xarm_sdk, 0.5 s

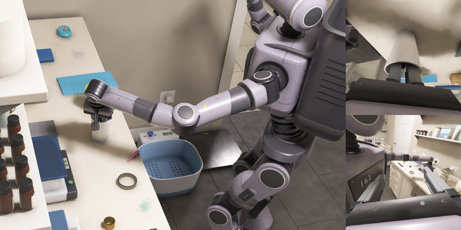R 303 -112 391, -19 98 -7, 92 20 33, 94. L 530 462 79, 12 -41 -91, 97 25 2, 16. Camera -231 1797 1374, 27 -73 -63, -89 -44 12
right.set_servo_cartesian([302.8, -111.9, 390.7, 101.8, -70.1, -180.0])
right.set_gripper_position(850)
left.set_servo_cartesian([530.4, 462.3, 78.7, 179.0, 25.1, 104.0])
left.set_gripper_position(141)

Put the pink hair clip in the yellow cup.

left.set_servo_cartesian([516.5, 485.0, 132.4, 178.5, 22.8, 103.0])
left.set_gripper_position(503)
